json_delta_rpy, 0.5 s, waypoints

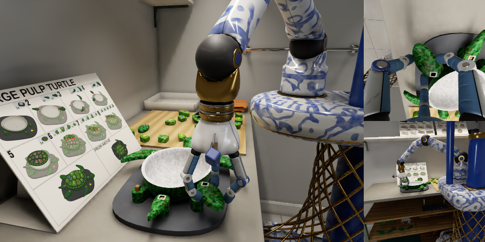R 309 505 879, 0 -2 -100, 89 -45 1, 47, tips 0 -30 146, 28 17 146, -27 15 146. Base. Camera 273 927 1149, 22 -93 -29, -97 -23 -1

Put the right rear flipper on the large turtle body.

{"arm": {"position": {"x": 16.7, "y": -4.8, "z": -10.4}, "rotation": {"roll": 0.8, "pitch": 0.7, "yaw": 0.7}, "grip": 0.21, "thumb": {"thumb_x": 0.0, "thumb_y": 11.0, "thumb_z": -3.7}, "index": {"index_x": -17.8, "index_y": -9.1, "index_z": -7.0}, "middle": {"middle_x": 16.8, "middle_y": -5.6, "middle_z": -6.4}}, "base": {"forward": 0.0, "left": 0.1, "turn_left": 0.0}}
